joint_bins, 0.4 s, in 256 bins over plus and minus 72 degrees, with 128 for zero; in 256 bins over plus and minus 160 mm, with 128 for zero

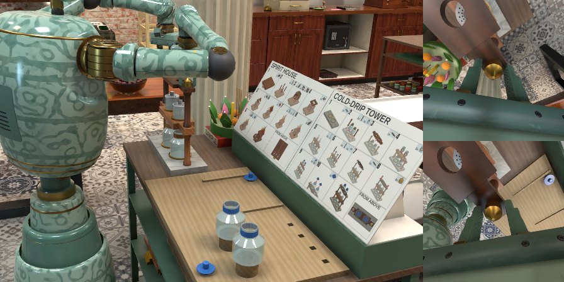R joints 93 50 -69 120 147 -135 -96, 406 -216 1094, 0 0 -100, 59 -81 0, 37. L joints 121 8 -114 71 149 -96 98, 539 40 1095, 0 0 -100, -24 97 0, 37. Torso joints 342. Base. Camera -728 -1352 1520, 69 62 -37, 68 -74 2

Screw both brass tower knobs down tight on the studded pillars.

139 130 114 128 122 143 152 45 119 131 142 127 120 116 101 45 129 128 128 128
